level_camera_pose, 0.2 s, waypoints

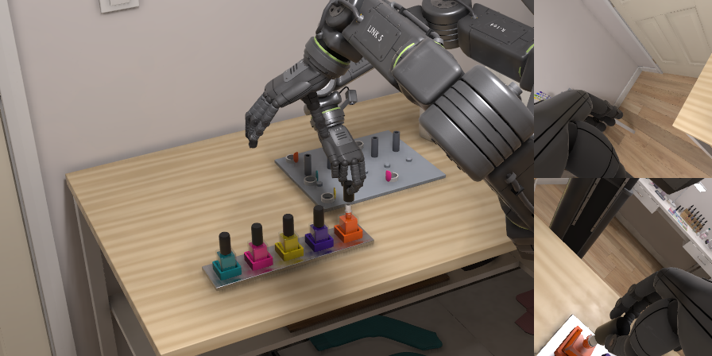R 120 868 1445, 1 100 0, 48 0 -88, 14, tips 12 25 104, 20 51 105, 5 53 105, -8 36 47, -18 35 43. L 7 581 1112, 0 100 0, 100 0 2, 81, tips 13 10 103, 18 -89 104, 3 -90 105, -11 -90 102, -24 -88 86. Base. Camera 993, -2 51 86, 100 4 0
R530717611501600500548500412014t500500500i500500500m500500500r500500500l500500500 L502645528500600500600500502081t500500500i500500500m500500500r500500500l500500500 B500500500

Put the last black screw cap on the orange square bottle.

R530718611500600500549499413000t501507498i500496499m501496499r500499501
